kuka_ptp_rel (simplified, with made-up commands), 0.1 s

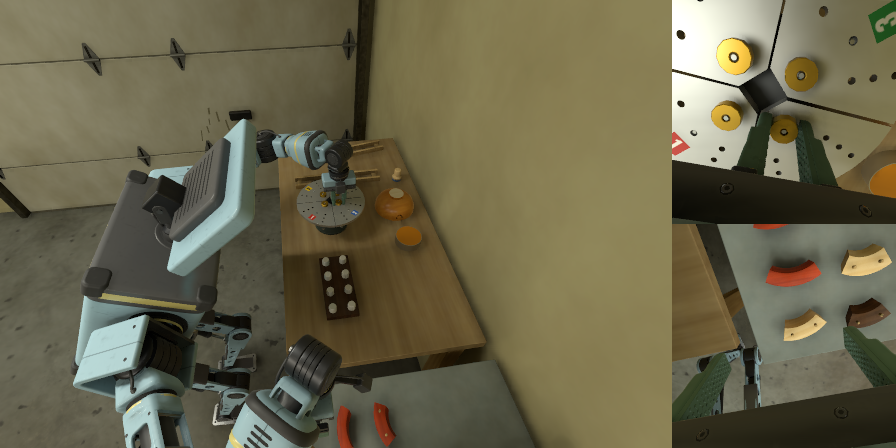R joints 139 70 -80 115 -73 110 -132, 420 -362 1025, 1 0 -100, 0 -100 0, 110. L joints 122 48 -78 90 91 -103 -46, 562 300 940, 0 -1 -100, 100 3 0, 25. Torso joints 339. Base. Camera 429 -549 1769, 10 66 -74, 99 -15 0

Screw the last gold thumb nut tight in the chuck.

R: PTP_REL {A1 0.15, A2 -0.05, A3 0.09, A4 -0.07, A5 0.10, A6 0.14, A7 0.03}
L: PTP_REL {A1 1.12, A2 0.09, A3 -1.36, A4 -0.01, A5 0.64, A6 0.51, A7 -12.32}
L: GRIP(0.0)
SET_torso({t1 -1.1})
